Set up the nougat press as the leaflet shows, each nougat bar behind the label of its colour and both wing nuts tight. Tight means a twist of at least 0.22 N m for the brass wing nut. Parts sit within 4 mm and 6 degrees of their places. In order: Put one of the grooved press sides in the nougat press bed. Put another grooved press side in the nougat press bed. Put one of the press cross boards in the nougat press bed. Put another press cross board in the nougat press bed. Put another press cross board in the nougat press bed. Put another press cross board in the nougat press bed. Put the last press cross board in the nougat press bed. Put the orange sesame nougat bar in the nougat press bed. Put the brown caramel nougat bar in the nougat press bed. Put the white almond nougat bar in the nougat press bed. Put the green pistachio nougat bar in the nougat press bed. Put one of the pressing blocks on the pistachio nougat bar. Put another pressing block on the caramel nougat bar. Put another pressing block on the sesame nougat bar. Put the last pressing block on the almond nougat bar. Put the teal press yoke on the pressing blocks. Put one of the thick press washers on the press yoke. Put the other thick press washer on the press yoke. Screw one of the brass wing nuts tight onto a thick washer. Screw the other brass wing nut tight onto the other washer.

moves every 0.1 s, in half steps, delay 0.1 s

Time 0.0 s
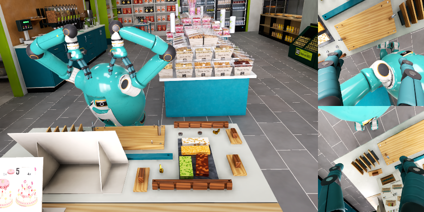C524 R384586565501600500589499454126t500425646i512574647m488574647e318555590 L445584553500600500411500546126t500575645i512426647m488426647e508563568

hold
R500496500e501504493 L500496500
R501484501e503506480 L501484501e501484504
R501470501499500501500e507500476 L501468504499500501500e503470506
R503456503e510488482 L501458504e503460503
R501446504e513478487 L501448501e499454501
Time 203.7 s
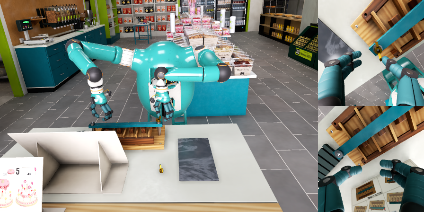C524 R421632516501600500584499445036t500473630i512526631m488526630e381551576 L498638530498600500433499574046t500534646i512470646m488470646e574584533

L514500455500512500500t500498500
L495502449500512500500t500497499
L475500457499514499500t500495499
L458500472499514499500t500495499
L449500494499514501500t500496499
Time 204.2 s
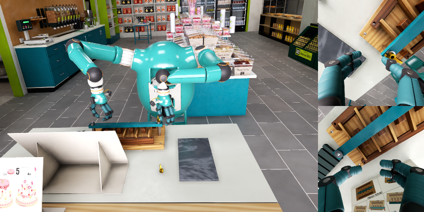C524 R421632516500600500584499445036t500473630i512526631m488526630e381551576 L500639520499600501443499582046t500533646i512470646m488470646e574583533

L452500514499514501500
L469502531500512500500
L486504540500512500500t500502501
L494504528t500504501
L499504513500502500500t500506502
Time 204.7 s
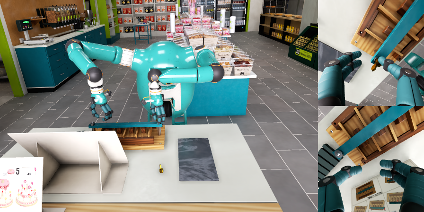C524 R421632516501600500584499445036t500473630i512526631m488526630e381551576 L490639524499600500455499589038t500526644i512470646m488470646e565583532

Lt500507502
Lt500508502
Lt500508502
Lt500508501
L504502507t500508501
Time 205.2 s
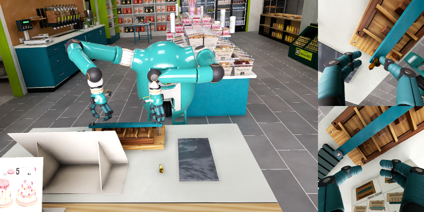C524 R421632516501600500584499445036t500473630i512526631m488526630e381551576 L490639524498600500455499589042t500529646i512470646m488470646e565584532

L507504510t500508501
L510504513
L510504513
L510502513
L513502513
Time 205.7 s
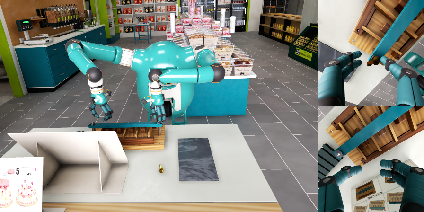C524 R421632516501600500584499445036t500473630i512526631m488526630e381551576 L491639526498600500454499589044t500531646i512470646m488470646e566584532

L514502514t500506500
L516502513
L518502513
L521502513
L523502511
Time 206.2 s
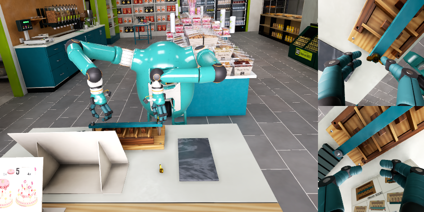C524 R420632516501600500584499445036t500473630i512526631m488526630e381551576 L492639527498600500454499589044t500532645i512470646m488470646e568584532

L524502510
L527504510t500504500
L503498503500500500500
Lt500501500
hold
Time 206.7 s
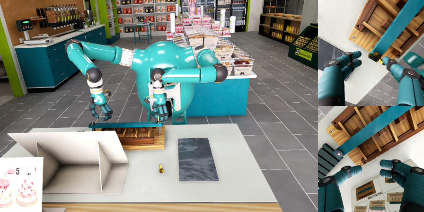C524 R421632516501600500584499445036t500473630i512526631m488526630e381551576 L493639527497600499452499588048t500536646i512470646m488470646e570584532

Lt500498500
Lt500497500
Lt500496500
Lt500495500
L499500499501502499500t500495500
L492498500503506497500t500494500
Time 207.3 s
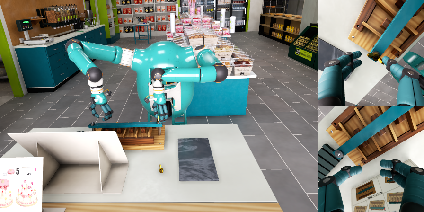C524 R421632516501600500584499445036t500473630i512526631m488526630e381551576 L493639527497600499453499588048t500535646i512470646m488470646e570584532

L493482499
L499460499501500499500t500496499
L528456489500484500500t500500499
L567472476500466500500
L591490466501456499500t500502500
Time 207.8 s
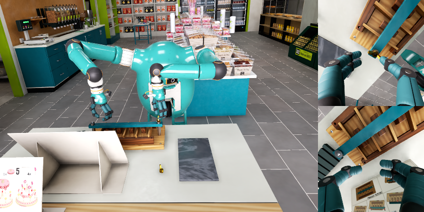C524 R421632516501600500584499445036t500473630i512526631m488526630e381550576 L494632526499600501451499587042t500529645i512470646m488470646e570580532

L599502464501452499500
L599510464500452500500
L599514464500452500500
L599514464501452499500
L598514465501452499500
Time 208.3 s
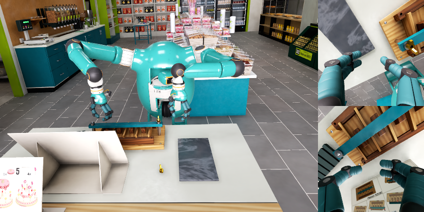C524 R421632516501600500584499445036t500473630i512526631m488526630e381551576 L521632517498600500418498557043t500531645i512470646m488470646e593580538

L599516464501452499500
L599518464499454499500
L599518464499454499500
L598516465501452499500
L599516464501452499500
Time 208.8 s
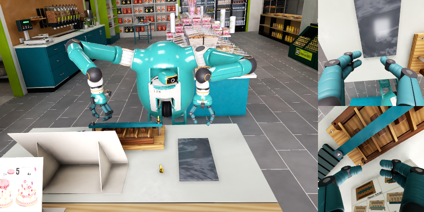C524 R421632516501600500584499445036t500473630i512526631m488526630e381551576 L548637507499600500401499516043t500531645i512470646m488470646e611580548

L599516464499454499500
L601516465499452499500
L598516465500452500500
L598518465501452499500
L598520465500454497500
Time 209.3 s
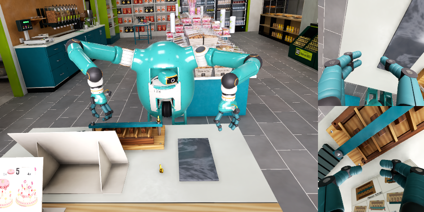C524 R421632516501600500584499445036t500473630i512526631m488526630e381551576 L575641497498600501405499470043t500531645i512470646m488470646e621580557

L593524466499456499500
L588526469499456499500
L567530476499466499500e500506500
L538534485499478499500
L514526494
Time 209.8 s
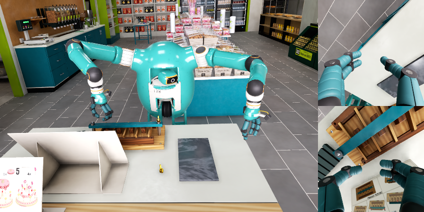C524 R421632516501600500584499445036t500473630i512526631m488526630e381551576 L599648488498600501425499434043t500531645i512470646m488470646e623582559

hold
L500500500500500500500
hold
L500500500
B501498495
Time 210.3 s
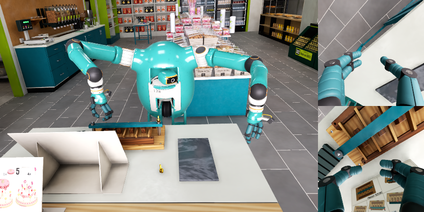C524 R421632516501600500584499445036t500473630i512526631m488526630e381550576 L601651488498600501428499431043t500531645i512470646m488470646e623583559

B502494483
B503488468
B503483455
B504479444
B505476435
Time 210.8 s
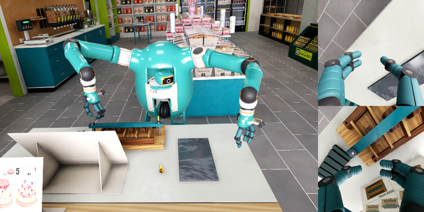C524 R411632521500600500580500440036t500473630i512526631m488526630e372550586 L589652481498600501423499436043t500531645i512470646m488470646e612584548

B505474430
B505474429
B505475431
B505476435
B505479443
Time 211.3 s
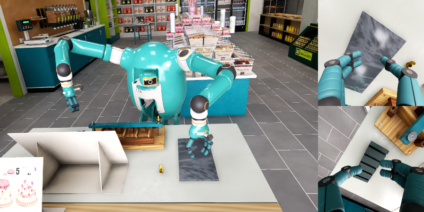C524 R372632547501600499562499421036t500473630i512526631m488526630e352550620 L534651463499600501409500458043t500531645i512470646m488470646e573584521

B504483453
B503488466
B501493481
hold
hold
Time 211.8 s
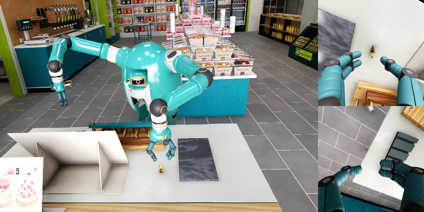C524 R350632572501600499546499411036t500473630i512526631m488526630e345551643 L493651459499600501403500475043t500531645i512470646m488470646e547584510

hold
hold
hold
hold
hold
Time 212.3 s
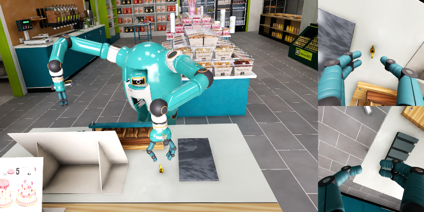C524 R350632572500600500546499411036t500473630i512526631m488526630e345551643 L494651459499600501403499475043t500531645i512470646m488470646e547584510

hold
L496512501t500495500i500504500m500504500
L492526503
L489542503t500495500i500504500m500504500
L490548501497500500500t500495500i500504500m500504500
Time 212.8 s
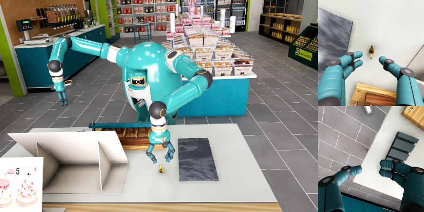C524 R350632572500600500546499411036t500473630i512526631m488526630e345550643 L493655459499600501403499475036t500527645i512473646m488474646e546585510

L496550501t500495500i500504500m500504500
L500544500t500495500i500504500m500504500
L500536500t500495500i500504500m500504500
L501526501t500496500i500504500m500504500
L500512500t500496500i500504500m500504500
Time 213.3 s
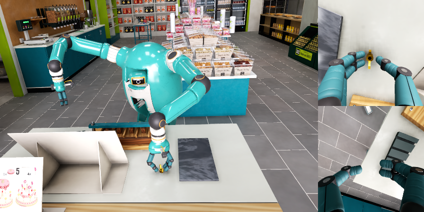C524 R350632572500600500546499411036t500473630i512526631m488526630e345550643 L492667459499600500403499475023t500519645i512479646m488479646e544591510

Lt500496500i500504500m500504500
Lt500496500i500504500m500504500
Lt500496500i500504500m500504500
Lt500496500i500504500m500504500
Lt500496500i500504500m500504500
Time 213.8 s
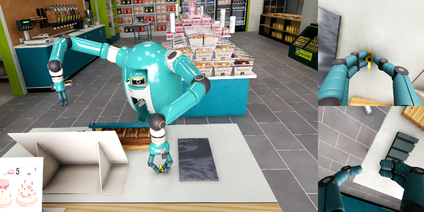C524 R350632572500600499546499411036t500473630i512526631m488526630e345550643 L492668459499600500403499475012t500514645i512485646m488485646e544592510

Lt500499500i500499500m500499500
Lt500495498i500503499m500502499
Lt500490495i500507497m500506497
Lt500488494i500510496m500510496
L500494500m500509497
L499486501
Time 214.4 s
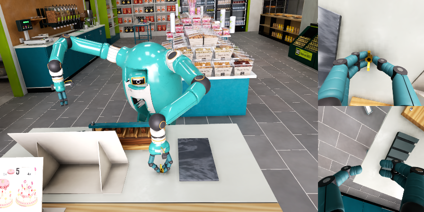C524 R350632572500600500546499411036t500473630i512526631m488526630e345551643 L492668459499600500403499475008t500511644i512486646m488486646e544592510

L491470506t500490496
L482456513
L457452531500496500500
L435456551
L422462561500496500500
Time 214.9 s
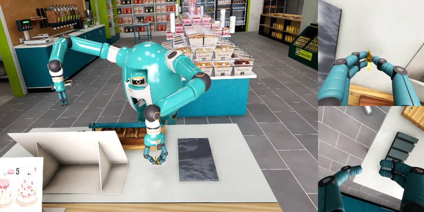C524 R350632572500600499546499411036t500473630i512526631m488526630e345550643 L485658465499600500404499474008t500511645i512486646m488487646e545588510

L419468563500494500500
L419472566503494500500
L416474566503494500500
L418476565500494500500
L419476563500494500500
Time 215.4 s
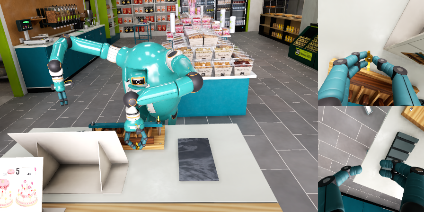C524 R350632572500600500546499411036t500473630i512526631m488526630e345550643 L463650482500600500405500469008t500511645i512486646m488487646e535586507

L418474565500494500500
L418474568501496501500
L419476566501496501500
L418476565500494500500e425488504
L418476565500494500500
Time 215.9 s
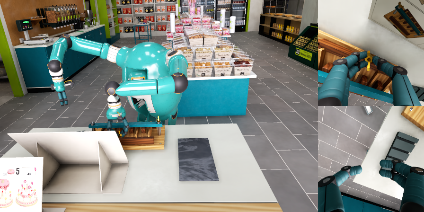C524 R350632572500600500546499411036t500473630i512526631m488526630e345550643 L441643501499600500407499464008t500511645i512486646m488487646e518586506

L418474565500494500500
L419476566500494500500
L418476568501494501500
L418478565501496501500
L418478565499496501500
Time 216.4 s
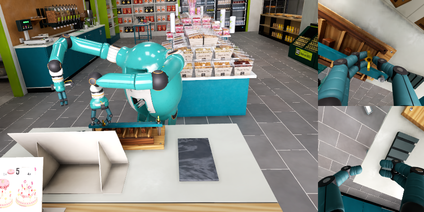C524 R350632572500600500546499411036t500473630i512526631m488526630e345550643 L418636519499600501409500459008t500511645i512486646m488487646e495583510

L421484565499494501500
L428492558
L450508541500496500500
L472520523
L489516508
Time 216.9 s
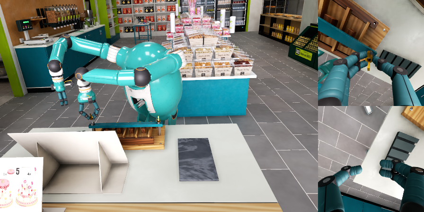C524 R350632572500600500546499411036t500473630i512526631m488526630e345550643 L400634533500600501410500455008t500511645i512486646m488487646e474581521

hold
hold
hold
hold
L503504500501500499500
L504508501504500496500
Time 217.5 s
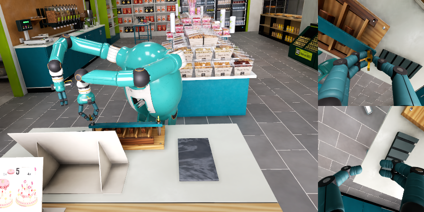C524 R350632572500600499546499411036t500473630i512526631m488526630e345550643 L399636534499600501411500455008t500511645i512486646m488487646e473582522

L504512501504500493500
L501512501
L501512501
L500510500
L500508500
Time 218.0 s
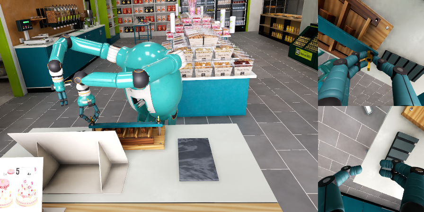C524 R350632572500600500546499411036t500473630i512526631m488526630e345550643 L400639534503600503411504455008t500511645i512486646m488487646e472583523

L500506500
hold
L500500500
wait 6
L500500500500512500500
L500500500500526500500
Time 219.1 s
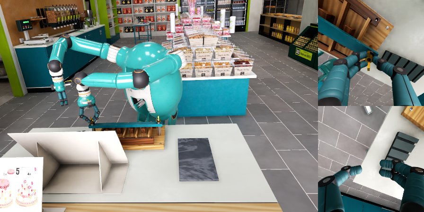C524 R350632572500600500546499411036t500473630i512526631m488526630e345550643 L400640534503600503411504455007t500511645i512486646m488487646e472584523

L500502500500534500500
L500502500500538500500t500493498i500508498m500506498
L500502500500538500500t500494498i500507498
L500502500500536500500t500493497i500508497
L500502500500536500500t500491496i500509496m500507497
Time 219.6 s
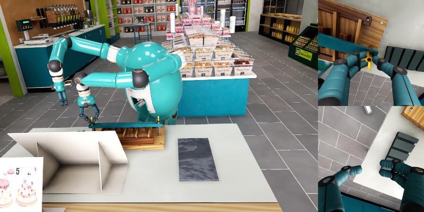C524 R350632572500600499546499411036t500473630i512526631m488526630e345550643 L400640534503600502401504484008t500511645i512486646m488487646e472583523

L500502500500538500500t500490495i500510496m500508497
L500502500500538500500t500490496
L500500500500536500500
L500500500500536500500
L500500500500536500500
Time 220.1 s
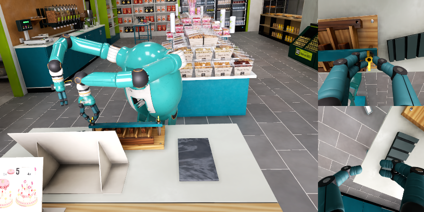C524 R350632572500600499546499411036t500473630i512526631m488526630e345550643 L400640535504600500402503520007t500511645i512486646m488488645e471583523

L500502500500538500500
L500502500500538500500
L500500500500536500500
L501500499500536500500
L501502499500526500500
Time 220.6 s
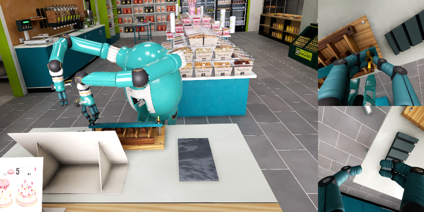C524 R350632572500600499546499411036t500473630i512526631m488526630e345550643 L400640535503600499413503549007t500511645i512486646m488488645e472582523

hold
hold
L501496496503500503500t500491496i500508497m500506498
L504490493506500506500t500496498i500504499m500503499
L504486493t500501500i500499500m500499500
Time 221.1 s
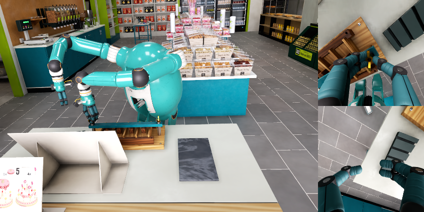C524 R350632572500600499546499411036t500473630i512526631m488526630e345550643 L400640535503600499422503562007t500511645i512486646m488488645e472582522

L509482494t500501500i500498500m500498500
L523488503500504500500t500500499i500496500m500497500
L540498509500510500500t500502499i500495500m500495500
L547500496500512500500t500511500i500490501m500490501
L548502478501514499500t500516499i500486501m500486501
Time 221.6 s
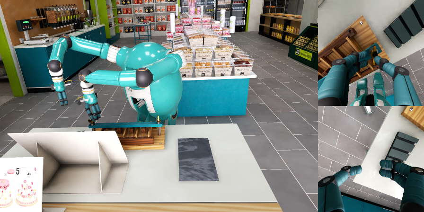C524 R350632572500600499546499411036t500473630i512526631m488526630e345550643 L403637535500600501423499564014t500516646i512484646m488486646e478581518

L534500461501514499500t500515499i500490501
L513502451500514500500t500510498i500494500m500493500
L489502452500512500500
L470500459500512500500t500499499
L455500477500514500500t500496500m500499500
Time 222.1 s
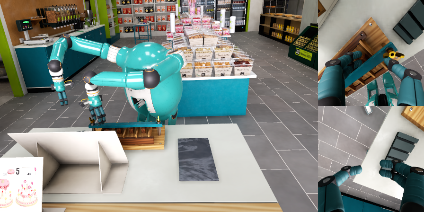C524 R350632572500600499546499411036t500473630i512526631m488526630e345550643 L411638526500600501434499575051t500539645i512471646m488471646e485581515

L448500496499512501500t500495500
L455502520499512501500t500497501
L466500537500514500500
L486500545500514500500
L506500545499514501500t500502501
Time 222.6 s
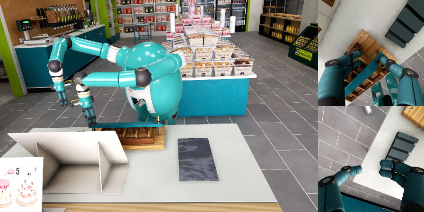C524 R350632572500600500546499411036t500473630i512526631m488526630e345550643 L400638526500600502444499583042t500530644i512470646m488470646e474581521

L527502535500514500500t500502501
L540500517500514500500t500502501
L542500494500512500500t500501501
L538500473501512499500
L521502459501514499500
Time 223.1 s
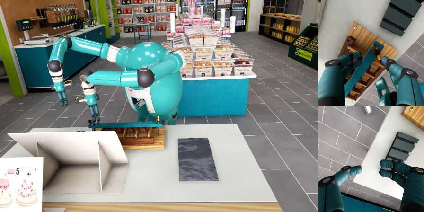C524 R350632572500600499546499411036t500473630i512526631m488526630e345550643 L406638533500600500455499589046t500533646i512470646m488470646e480581517

L504500451500514500500t500497500
L483500455500514500500
L463500466500514500500t500495499
L452500486500514500500
L449500505499514501500t500497499
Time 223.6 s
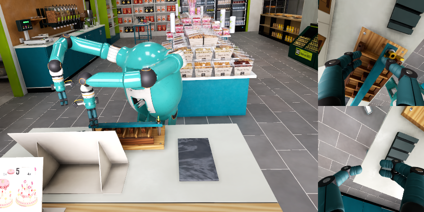C524 R351632572500600500546499411036t500473630i512526631m488526630e345550643 L406638522500600502468499595045t500532646i512470646m488470646e480581517

L459500527499514501500
L473500541499512501500
L494502545500512500500t500502500
L513502544500514500500t500504501
L531502528500514500500t500505501
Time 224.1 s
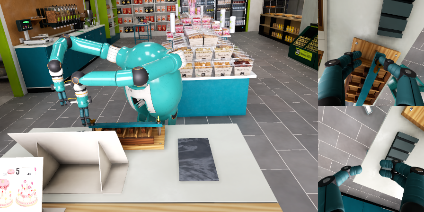C524 R350632572500600500546499411036t500473630i512526631m488526630e345550643 L397638529500600501480499598039t500527645i512470646m488470646e472580523

L542500511500514500500
L542500489500514500500t500504500
L534500469501514499500t500502500
L516502456501514499500
L496502450500514500500
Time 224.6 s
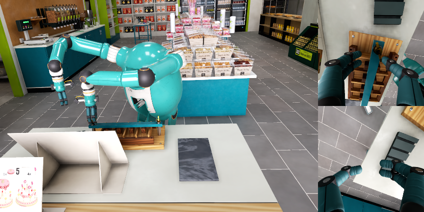C524 R350632572500600499546499411036t500473630i512526631m488526630e345550643 L406638530500600501494499600046t500534646i512470646m488470646e480581517

L473500459500514500500t500497500
L459500473499512499500t500496500
L452500494499512499500t500495499
L450500515499514501500t500495499
L462500532499514501500
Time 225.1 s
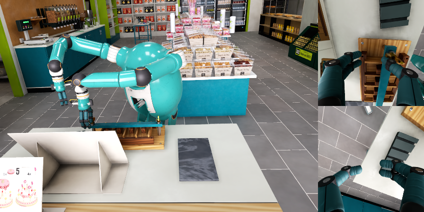C524 R350632572500600500546499411036t500473630i512526631m488526630e345550643 L399638521501600501507499600044t500532646i512470646m488470646e473580521

L480500545499514501500
L503500548500514500500
L521502541501514501500t500503501
L535502524501512501500t500504501
L544500504500512500500t500505501
